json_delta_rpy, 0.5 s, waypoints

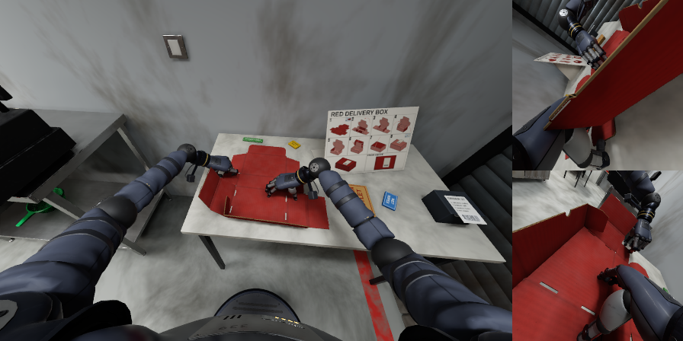R 539 -79 13, 2 2 -100, 11 99 2, 96, tips 16 -14 122, 21 102 125, 3 107 123, -13 105 122, -28 103 103. L 631 173 20, 22 -15 -96, -5 98 -17, 27, tips 16 -17 108, 16 -74 108, 6 -44 74, -10 -40 66, -22 -39 60. Base. Camera 123 7 647, 66 4 -75, 6 -100 0

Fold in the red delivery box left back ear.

{"right": {"position": {"x": -3.0, "y": -1.6, "z": -21.0}, "rotation": {"roll": -2.3, "pitch": 1.2, "yaw": 0.2}, "grip": 0.91, "thumb": {"thumb_x": -0.7, "thumb_y": 4.3, "thumb_z": 1.3}, "index": {"index_x": 0.1, "index_y": 1.8, "index_z": -0.5}, "middle": {"middle_x": 1.3, "middle_y": -2.6, "middle_z": 2.0}, "ring": {"ring_x": 0.1, "ring_y": 0.0, "ring_z": 0.0}, "little": {"little_x": 0.0, "little_y": 1.2, "little_z": -0.7}}, "left": {"position": {"x": -1.8, "y": -40.0, "z": 36.1}, "rotation": {"roll": -14.9, "pitch": -0.5, "yaw": -0.1}, "grip": 0.19, "thumb": {"thumb_x": 2.9, "thumb_y": -8.2, "thumb_z": -5.0}, "index": {"index_x": -0.1, "index_y": 0.1, "index_z": 0.0}, "middle": {"middle_x": 0.0, "middle_y": 0.1, "middle_z": 0.0}, "ring": {"ring_x": 0.0, "ring_y": -0.1, "ring_z": -0.1}, "little": {"little_x": 0.2, "little_y": 0.1, "little_z": 0.1}}, "base": {"forward": 0.0, "left": 0.0, "turn_left": -0.1}}
